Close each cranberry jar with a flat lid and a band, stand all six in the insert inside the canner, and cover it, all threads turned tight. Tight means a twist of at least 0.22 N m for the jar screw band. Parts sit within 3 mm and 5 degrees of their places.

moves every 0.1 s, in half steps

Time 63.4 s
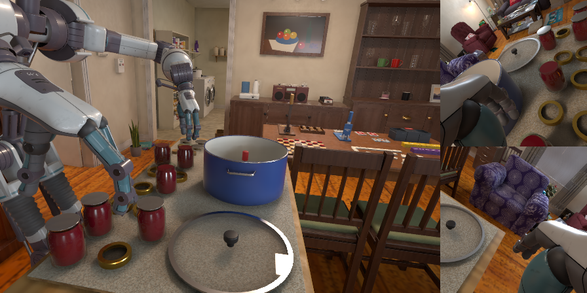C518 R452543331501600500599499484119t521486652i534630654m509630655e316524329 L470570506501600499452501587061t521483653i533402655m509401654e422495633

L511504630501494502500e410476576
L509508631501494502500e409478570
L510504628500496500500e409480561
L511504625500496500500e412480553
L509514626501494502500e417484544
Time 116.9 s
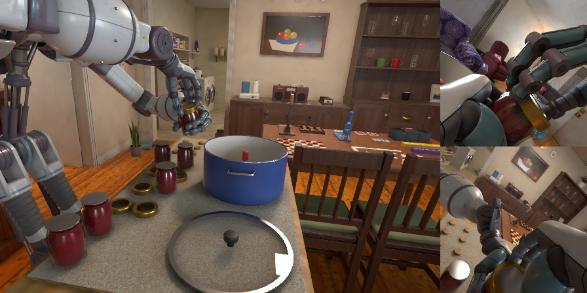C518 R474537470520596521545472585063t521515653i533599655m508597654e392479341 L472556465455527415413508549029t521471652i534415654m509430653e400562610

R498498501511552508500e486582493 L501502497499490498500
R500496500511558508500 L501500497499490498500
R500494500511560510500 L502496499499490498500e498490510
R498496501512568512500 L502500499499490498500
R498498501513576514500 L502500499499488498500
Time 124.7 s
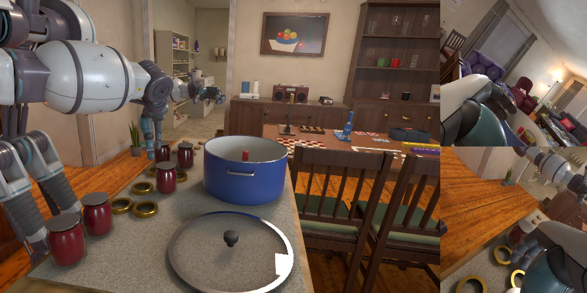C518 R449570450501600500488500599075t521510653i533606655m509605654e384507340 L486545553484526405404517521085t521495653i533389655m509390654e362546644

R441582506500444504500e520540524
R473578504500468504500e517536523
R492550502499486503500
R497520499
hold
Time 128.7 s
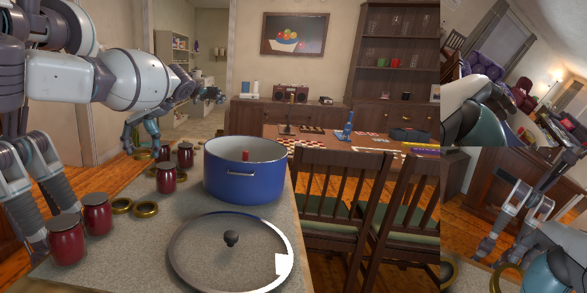C518 R440572451501600501405501531065t521513653i534600654m509599654e409507358 L487545553484526405404517521085t521495653i533389655m509390654e362546644

R543468520496398502500e583472591
R548482521498402501500e575468588
R549490523498416501500e568440576
R544494519497434499500e558416565
R528496511497462499500e535434541
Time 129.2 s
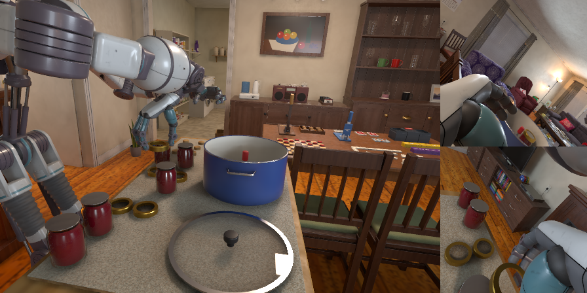C518 R451566456500600501413500450065t521513653i534600654m509599654e427494378 L486545553484525405404517521085t521495653i533389655m509390654e362546644

hold
hold
hold
hold
R501500502
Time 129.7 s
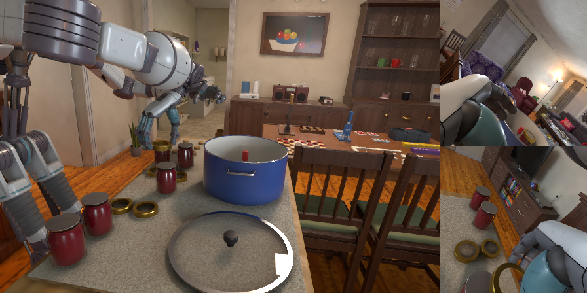C518 R454566457500600500419500441065t521513653i534600654m509599654e428490380 L486544552484526405404517521085t521495653i533389655m509390654e362546644

R502500504
hold
R500502500
hold
hold
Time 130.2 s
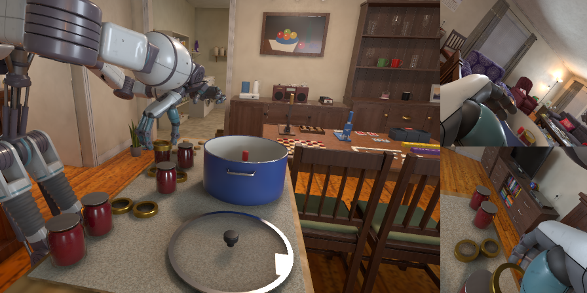C518 R454566457500600500419500442065t521513653i534600654m509599654e428491380 L486545553484526405404517521085t521495653i533389655m509390654e362546644

hold
R516522479e499478498
R530542461e501460497
R528550462e504464503
R515548480e504490505
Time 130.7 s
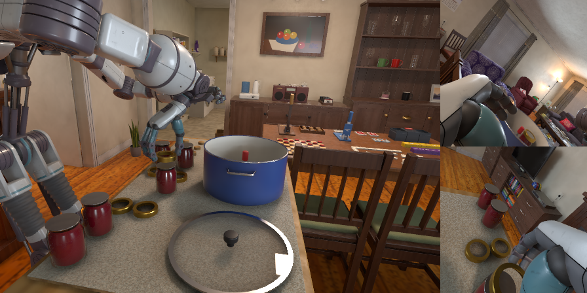C518 R458575451500600500419499441065t521513653i534600654m509599654e429485380 L486545553484526405404517521085t521495653i533389655m509390654e362546644

R507534492
R502524499
R499522503
R499524503t501508499i499497500
R498520501
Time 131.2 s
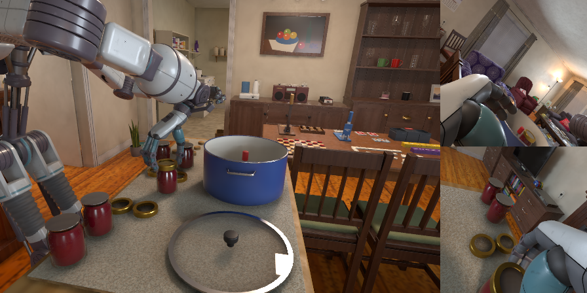C518 R459581451500600499419500441065t521514653i534600654m509598654e429488382 L486545553484526405404517521085t521495653i533389655m509390654e362546644

R500508500
hold
hold
R500504500500526500500t501515499i499493500m500493499
R500504500500554500500t502526497i499488499m500488498e486514480
R501506502500582500500t502533495i499484498m500484497
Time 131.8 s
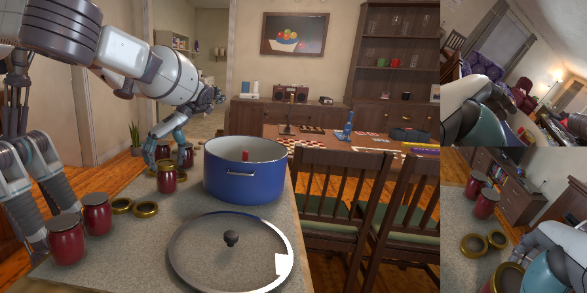C518 R459581451500600499407500463063t522515653i534599654m509598654e428490380 L486545553484525405404517521085t521495653i533389655m509390654e362546644

R499506503500598500500e468522451
R499506503502608499500t502533494i498483498m499483496
R501506502502610499500e448518428
R501506502502610499500
R503506501502608499500e432508422
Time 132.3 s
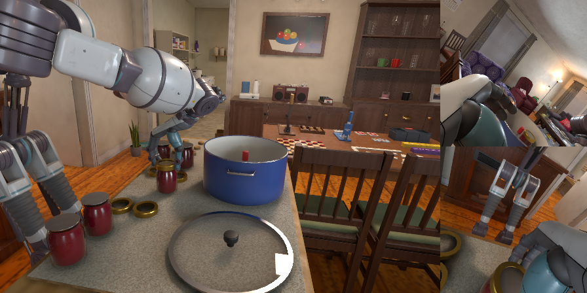C518 R459582452500600499412501548063t522515653i534599654m508597654e417494364 L486545553484526405404517521085t521495653i533389655m509390654e362546644

R503508501502608499500
R503508501502608499500e424496424
R502508499502604499500e424488430
R504508498502598499500e432480442
R502508499502584499500e447476454
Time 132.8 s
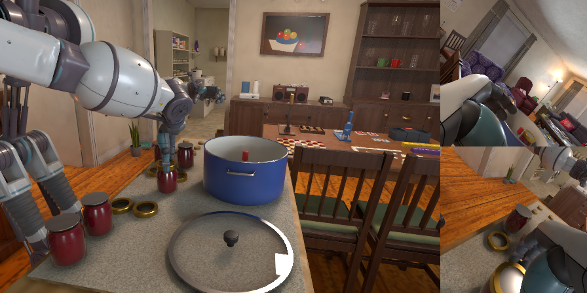C518 R460582452499600499487501599062t522515653i534599654m508597654e399492347 L486544553484525405404517521085t521495653i533389655m509390654e362546644

R502508499501568497500e463474469
R501508497499558498500e480460481
R501508497499554498500e489454490
R501508497500552500500e483482488
R499508498500552500500t500534494m501485497e474524483
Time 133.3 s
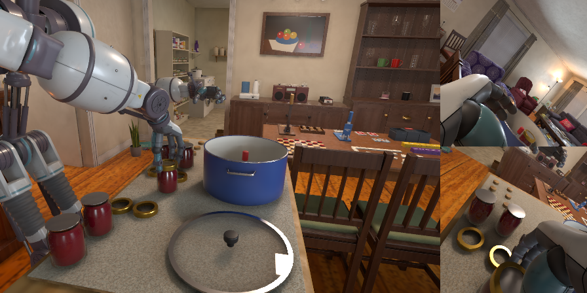C518 R460582452499600500544500590062t522515653i534598654m508597654e393483342 L486544553484525405404517521085t521495653i533389655m509390654e362546644

R500508500500552500500e466558481
R501508497499552498500e464572484
R503508496497556499500
R503508496497564499500
R503508496497570499500
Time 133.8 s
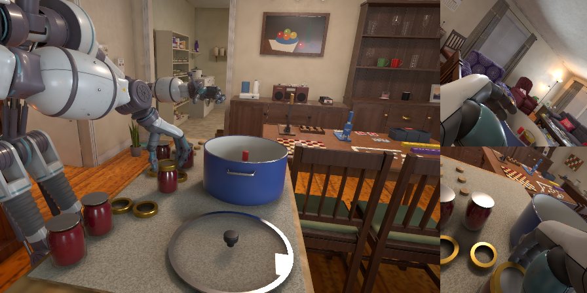C518 R460582451500600500583500556063t521515653i534598654m509597654e386497338 L486545553484526405404517521085t521495653i533389655m509390654e362545644

R503508496499576498500
R503508496500586500500e523558529
R500508496498598501500e545556543
R501508497496604500500e562560561
R499508498496602500500e572554572
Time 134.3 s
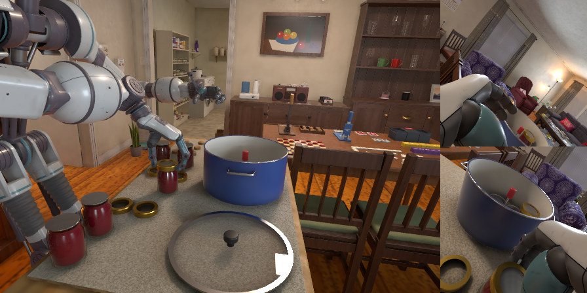C518 R460582451500600502599500486063t521515653i534598654m509597654e392512346 L486545553484526405404517521085t521495653i533389655m509390654e362546644

R501508497496588502500e569538569
R499508498496566502500e552530557
R499508498496536502500t503534494
hold
R498506496498502501500
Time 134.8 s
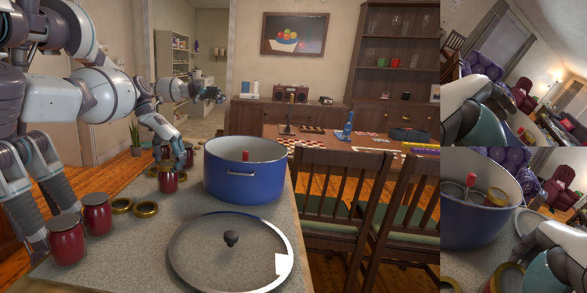C518 R460582451501600501581500441063t521515653i534598654m509597654e402518357 L486545553484525405404517521085t521495653i533389655m509390654e362545644

hold
Lm500499500
R505488506 Lt500502500i500498500m500497500
R513460518
R524424531e541470525
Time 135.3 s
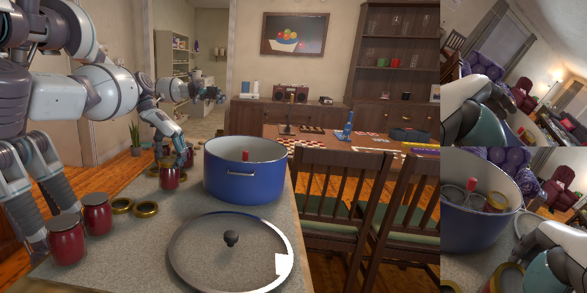C518 R462577453500600500581500441063t521515653i534599655m509598654e404518359 L486544552484526405404517521088t521496653i533388655m509388654e362546644

R531396543e551454533
R530394543500494500500e545452529
R527404538502482499500e529452515
R519434526505458496500e497456479 L502504477501504502500
R512454516506430490500e456460441 L506502439502512504500
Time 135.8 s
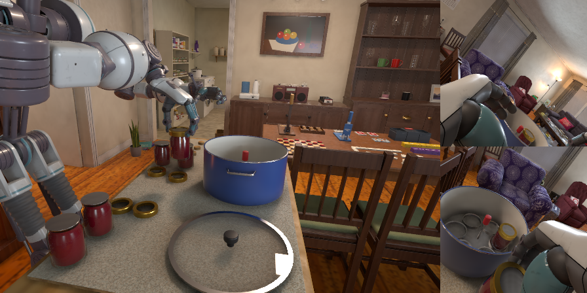C518 R469555463502600502592499460063t521515653i534599655m509598654e413506363 L487545550482525405404517523089t521496653i533388655m509388654e363546643

R508466507507414488500e431466420 L511500406504522505500e569524465
R506472504507414488500e424470421 L514502389508530507500e589554431
R505476506507416486500t504534494e427476431 L515506382511534508500e600576399
R507470510506412484500e431472440 L519502378511538508500e611574376
R505472511505412482500e441468451 L518504376509540509500e617546382
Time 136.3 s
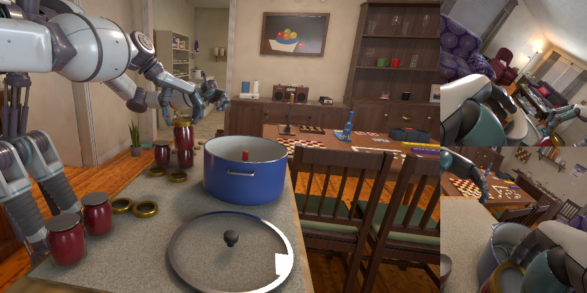C518 R471547466510599509592488537063t522515653i534599655m509597654e397498346 L489546520452529417415508552089t521496653i533388655m509387654e387560623

R506474508505420482500e456466463 L515504384508536507500
R503478505504430485500e474466477 L513502398509530505500
R503478505502436486500e487466486 L510504409507526505500
R503480507499440485500e497458495 L501506418507524505500
R505478506499444485500e504460500 L492506422506524504500
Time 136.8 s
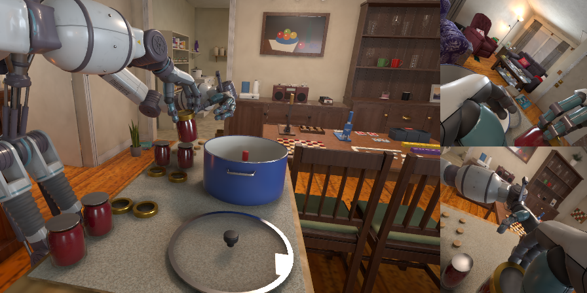C518 R472542468517597516552478583063t522515653i534599655m509597654e391488341 L490547495430530435432499573089t521496653i533388655m509387654e411560601

R503478507499446485500e506480504 L488508424506524504500
R503482507499446485500e511518510 L468520420504518505500
R506474508497442484500 L443524414503510501500
R503478507498454487500 L436528431
R501484506499478494500 L452518459500500500500
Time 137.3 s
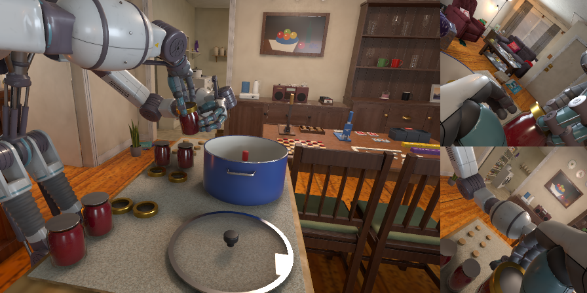C518 R473537470521595522508476597063t523515653i534599655m509597654e395490344 L479552476422530445441495581089t521496653i533388655m509387654e416563590

R499494503 L477506484
R498498501500500500500t501534494
hold
L500500500
hold
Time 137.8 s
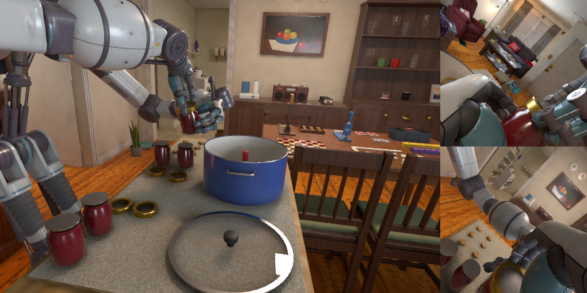C518 R474536471521595522507476597063t522515653i534599655m509597654e395490344 L477553474423530444440495580089t521496653i533388655m509387654e414565590

hold
hold
R497498499
hold
hold
R499498498499496498500 Lt500498500i500499500
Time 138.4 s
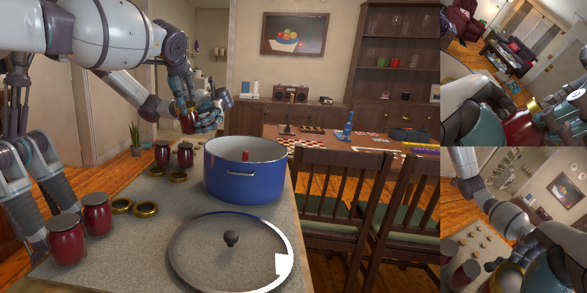C518 R473536470521595522507476597063t522515653i534599655m509597654e395490344 L477553474423530444440495580089t521496653i533388655m509387654e414565590

R497498499496476495500 L491504495t500495500i500503500m500504500
R498498501490452489500 L484506490t500494500i500504500m500505500
R499498503486428485500e551514542 L481508484499500503500t500494500m500505500
R499498503482412480500 L482508486t500495500i500504500m500505500
R499496503479404479500e574494567 L482510486t500495500i500504500m500505500
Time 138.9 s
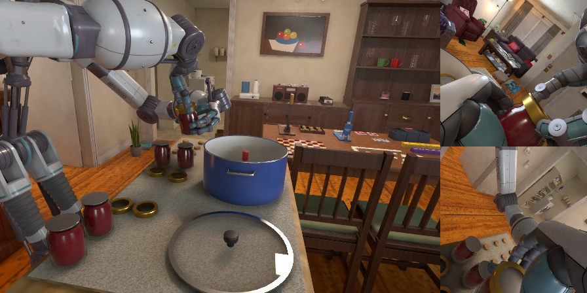C518 R473537470521595522467485593063t522515653i534599655m509597655e404493351 L474554472422529444441495580078t521490653i533391655m509392654e412567590

R498496501479402479500e575484573 L481508487t500495500i500504500m500505500
R496496502479402479500t500534494e571474575 L480504485t500495500i501504500m500505500
R496498500479402479500 L481504487t500496500i501504500m500505500
R497498499477402480500e561466573 L484506490499498503500t500496500i500504500m500505500
R499496498476402478500 L488506493t500497500i500505500m500505500
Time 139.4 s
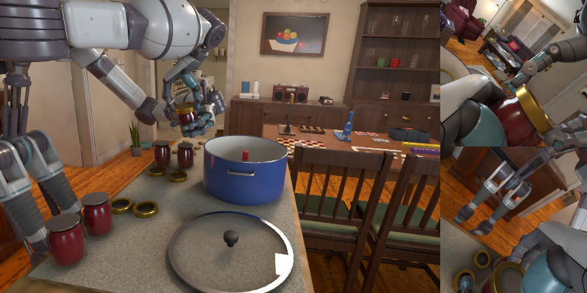C518 R472537470520595524404514525063t521515653i534599655m509598655e421488369 L469556468422529444440495580064t521483653i534398655m509401654e410569589

R499496498476402478500e545460561 L494502496500500500500t500496500i500505500m500505500
R497496499479406479500e534454552 Li500505500m500505500
R499496498480420481500e525446539 Lt500497500i500505500m500505500
R499496498484436485500 Lt500497500i500505500m500505500
R499498498489464492500 Lt500496500i500506500m500505500
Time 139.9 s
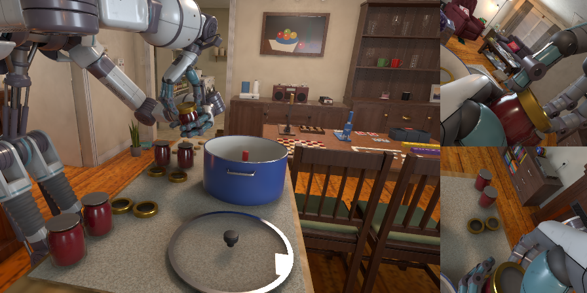C518 R472537470518596522419528449063t521515653i534599655m509598655e429478380 L468556468422529444440495580051t521479653i534406655m509409654e409569589

R499496498496488495500 Li500506500m500505500
Lt500496500i500506500m500505500
Lt500496500i500506500m500505500
Lt500496500i500502500m500505500
Lt500502500m500505500
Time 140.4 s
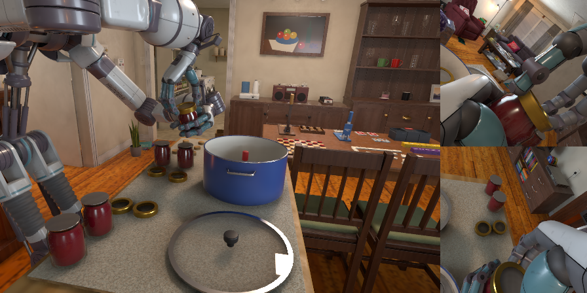C518 R472537470519596521422528444063t521515653i534599655m509598655e429478381 L468556468422529444440495580040t521475653i534413655m509416654e409569589

Lt500502500i500499500m500505500
Lm500505500
Lm500505500
Lm500505500
Lm500505500
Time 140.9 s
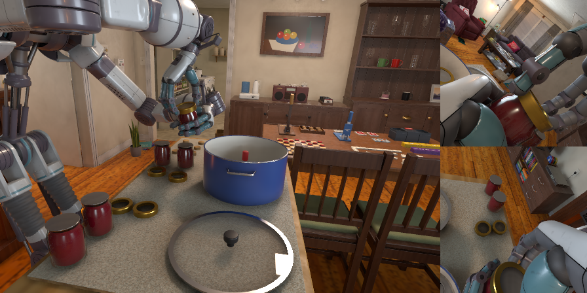C518 R472537470519596521422528444063t521515653i534599655m509598655e429478381 L468556468422529444440495580039t521477653i534412655m509424654e409569589

Rt503533494 Lm500505500
Lm500505500
Lm500502500
Lt500493499i500504499m500501499
R500496500501502502500 Lt501488499i499506499m500502498
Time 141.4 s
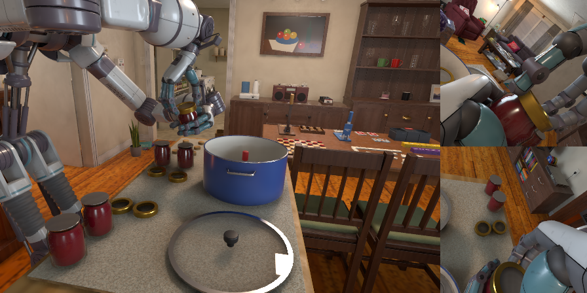C518 R472537470519596521422528444063t521515653i534599655m509598655e429478381 L468556468422529444440495580036t521476653i534413655m509428655e409569589

R500498500504522505500e496502495 L499500498499496498500t501486498i499507499m500504498
R499498503511548508500 L501500497497492499500m499505498
R499498503516572515500e482522471 L501500497497488499500
R500498500520588519500 L501502497498486496500t501491499
R500496500521594521500e466532448 L501500497498484496500
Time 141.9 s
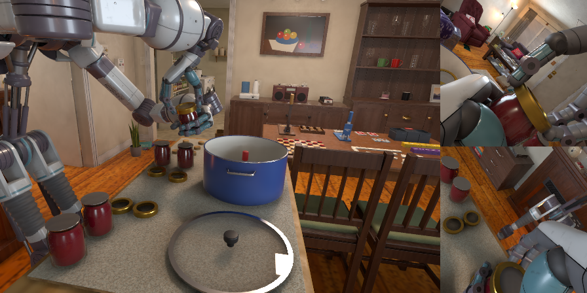C518 R472537470520596521405524481063t522515653i534599655m509598655e426482376 L468556467426529439435497576030t521472652i533416654m509429654e406571591

R501496502521596521500 L503500496496484497500
R499496503521596521500e448530434 L501500497496484497500
R499496503523596520500e441526428 L501500497496484497500
R498494501523596520500 L501498497498484496500
R498498501523596520500e429520425 L500502496498484496500
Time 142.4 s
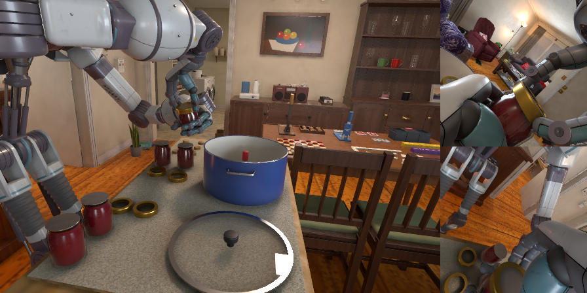C518 R473537471520596520430499572063t522515653i534598655m509597655e413490359 L470556466439529427424502565030t521473653i533416654m508429654e399574594

R500494500525596519500e424506430 L502498495496484497500
R500496500522594518500 L503500496496486497500
R498498501521582516500e437488448 L501500497498488496500
R498498501518568514500 L501502497499490498500
R501498502516562510500 L501500497497490499500
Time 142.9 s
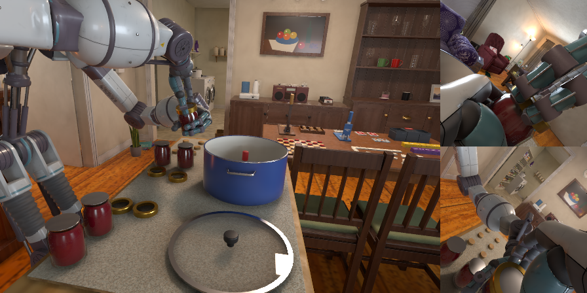C518 R473537470520596521503478598063t522515653i534598655m509597655e397487345 L471556466449529419416505554030t521473653i533416654m508429654e394576596

R501496502513558509500 L501500497497490499500
R498498501513552509500 L499500498499492498500
R498496501513548509500e481500487 L499500498499492498500
R498496501511550508500e482538491 L501500497499492498500
R498498501511554510500e484574494 L500500496499492498500
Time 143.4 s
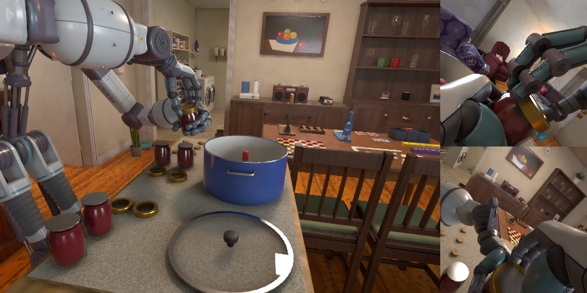C518 R473537470520596521550472582063t521515653i534598655m509597655e391486340 L472556465456528414412507547030t521473653i533416654m508429654e390577597

R500496500511558510500 L501498497498490496500
R500498500511560510500 L501502497498490496500
R500494500514568511500 L502498499498490496500
R500496500515576513500 L502500499499488498500
R500498500516582515500 L502500499498486496500
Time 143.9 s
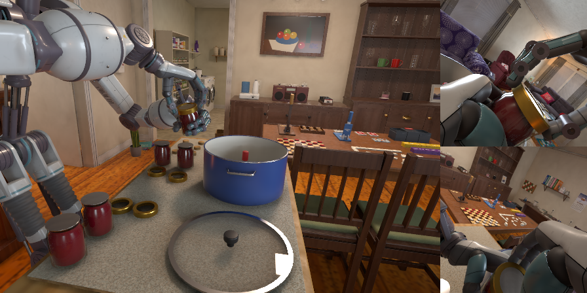C518 R473538470520596521590473536063t518515653i534598655m510598655e392502343 L473556465465527410409510539030t521473653i533416654m508429653e386579597

R500496500515590517500t507534494e562542559 L504498498496484495500
R499498498516590519500 L503500501496484495500
R497496499512578516500e570520567 L504498503496486497500t500491499i500504499m500501500e479506501
R496500497506556513500t510533494m498482496e557496550 L502500504498488496500
R497496499501528506500
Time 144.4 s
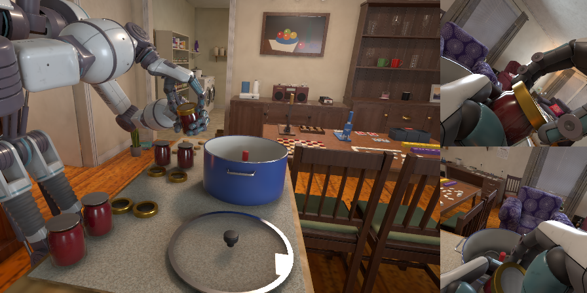C518 R473538470521595522594487468063t518515653i535598655m510598655e406509356 L474556464475526407405513529027t521471652i533416654m508431653e382581597

hold
R498496496498504501500t510534494
hold
R500498500
Rt511534494 L501500502t500495500i500502500
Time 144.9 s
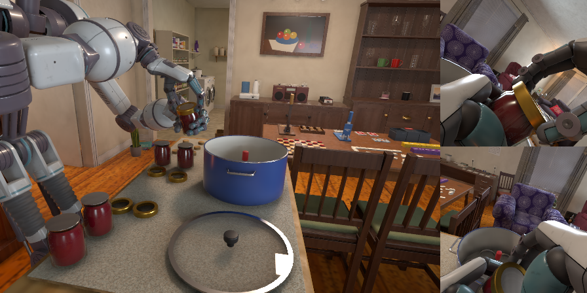C518 R473537469521596520593487465062t518515653i535598655m509598655e407508357 L474556464475526407405513529028t521471652i534416654m508430654e382581597

R499496498 L501502502t500499500i500501500m500501500
R499494498 Lt500501500i500499500m500499500
R497492499 L501504502
R496484497i497483497m500485496 L501506502i500499500m500499500
R493470495 L501510502t500500499i500499500m500499500
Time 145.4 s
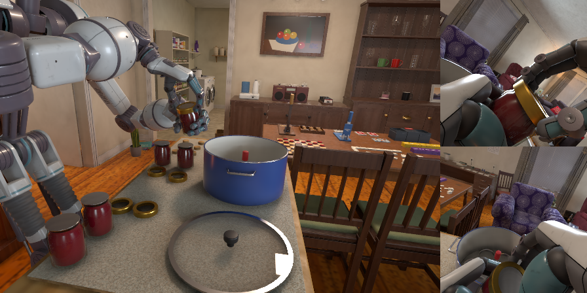C518 R473537469521596520593487464062t526515653i534599655m508596655e407508358 L474556464476526406405514528032t521474653i534414654m508429654e381581597

R490450489e501470493 L501512502t500503500i500495500m500495500
R487434486t500534494m500486497e499460489 L502514504t500508500i500490500m500486500
R499424483e500454491 L502514504t500513501i500487501m500481501
R527416478t499534493e504452494 L502512504t500512501i500487501m500480501
R564434476e508464498 L506508517t500511500i500489500m501480500
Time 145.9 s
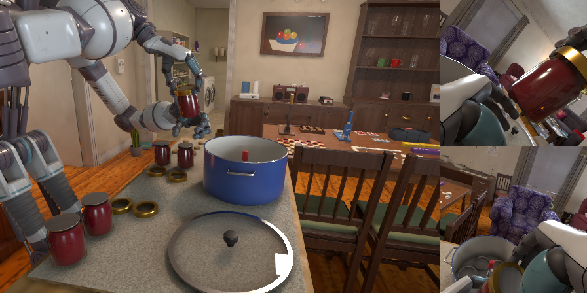C518 R473520465521596520592488464062t526514653i533599655m508596655e408498356 L475560465477526406405514527060t521485653i534400655m508410655e380581597

R602474476t499534494i499483498m501486497e511486508 L513494547t500510500i500489500m501483500
R625512478500496500500e512504512 L522482583t500510500i500489500m500485500
R632530479497490499500t499534494e511510515 L525474612i500494500m500491500
R628534481492474497500e510508511 L522472625498498501500t500502500
R625532482484448494500e505498506 L517470627497498499500i500501500
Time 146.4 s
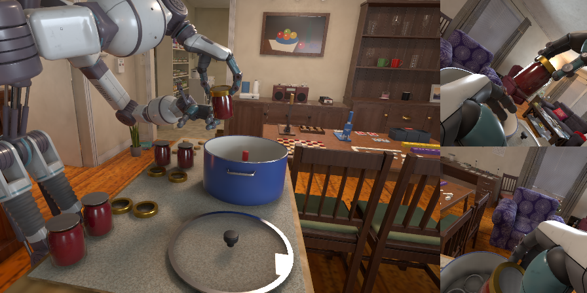C518 R504521459517597519596488473062t524515653i534599655m509597655e411497359 L480555488478526406405514526089t521497653i534388655m509390654e377574611

R616536482480430496500e506482504 L510478619499498498500t501497500i500502500
R605534483482430495500t499534493m500485496e514478511 L509480607499498498500
R597532485487436495500e522488523 L509484598499498498500
R585546488488440499500 L509488593t500499500
R574548491488442499500 L510484591499498498500
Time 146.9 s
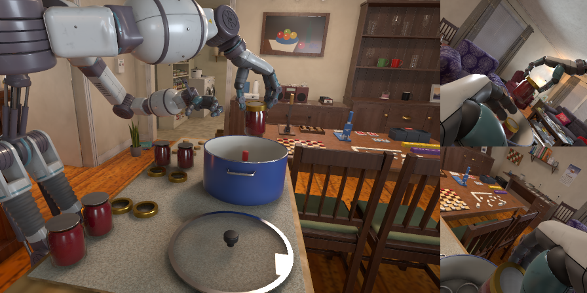C518 R531531455509599511594488533062t521515653i534599655m509597655e416494364 L483550516480526405404516524085t522495653i534389655m509390654e368568622

R563558492489442501500 L509486589
R548572495490440503500 L507488590500498500500
R528586498490438503500 L508484596499498498500
R510598502490438503500 L508484600499496498500
R502596504491448504500e528540562 L507484594
